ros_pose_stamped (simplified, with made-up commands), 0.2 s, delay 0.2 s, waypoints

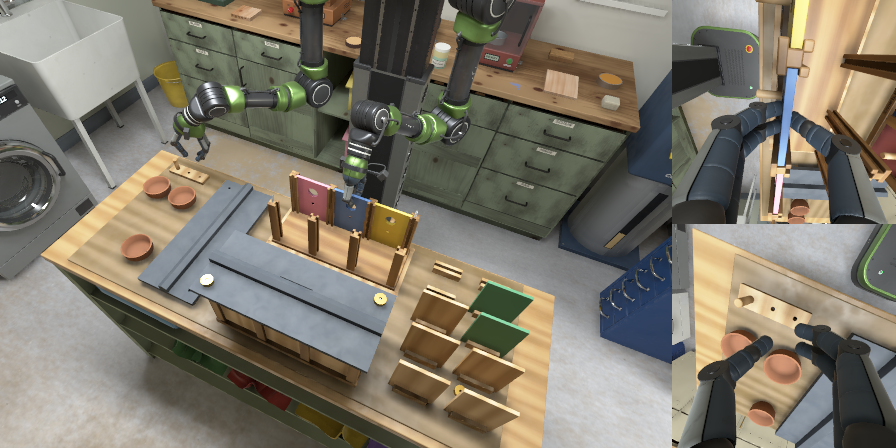R 399 -482 122, 4 -19 -98, -43 88 -19, 24, tips 0 -21 145, 12 20 147, -12 20 147. L 391 68 171, 0 0 -100, 100 0 0, 1, tips 0 11 144, 12 -8 145, -12 -8 145. Base. Camera 1062 286 936, -58 -23 -78, -41 91 4
right_pose: {position: {x: 0.3986, y: -0.4823, z: 0.1215}, orientation: {x: 0.224, y: -0.969, z: 0.100, w: 0.001}}
right_gripper: {position: 0.0238}
right_thumb: {thumb_x: 0.0000, thumb_y: -0.0211, thumb_z: 0.1454}
right_index: {index_x: 0.0115, index_y: 0.0200, index_z: 0.1467}
right_middle: {middle_x: -0.0115, middle_y: 0.0197, middle_z: 0.1466}
left_pose: {position: {x: 0.3912, y: 0.0685, z: 0.1707}, orientation: {x: 0.708, y: 0.706, z: 0.000, w: 0.003}}
left_gripper: {position: 0.0015}
left_thumb: {thumb_x: 0.0000, thumb_y: 0.0109, thumb_z: 0.1439}
left_index: {index_x: 0.0115, index_y: -0.0078, index_z: 0.1452}
left_middle: {middle_x: -0.0115, middle_y: -0.0076, middle_z: 0.1452}
base: {forward: 0.0000, left: 0.0000, turn_left: 0.000}

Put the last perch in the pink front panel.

right_pose: {position: {x: 0.3976, y: -0.5469, z: 0.1098}, orientation: {x: 0.197, y: -0.979, z: 0.045, w: -0.003}}
right_gripper: {position: 0.0242}
right_thumb: {thumb_x: 0.0000, thumb_y: -0.0213, thumb_z: 0.1455}
right_index: {index_x: 0.0115, index_y: 0.0205, index_z: 0.1461}
right_middle: {middle_x: -0.0115, middle_y: 0.0196, middle_z: 0.1472}
left_pose: {position: {x: 0.3905, y: 0.0695, z: 0.1654}, orientation: {x: 0.710, y: 0.704, z: 0.003, w: 0.000}}
left_gripper: {position: 0.0000}
left_thumb: {thumb_x: 0.0000, thumb_y: -0.0186, thumb_z: 0.1262}
left_index: {index_x: 0.0115, index_y: 0.0120, index_z: 0.1353}
left_middle: {middle_x: -0.0115, middle_y: 0.0141, middle_z: 0.1340}
base: {forward: -0.0003, left: 0.0003, turn_left: 0.000}
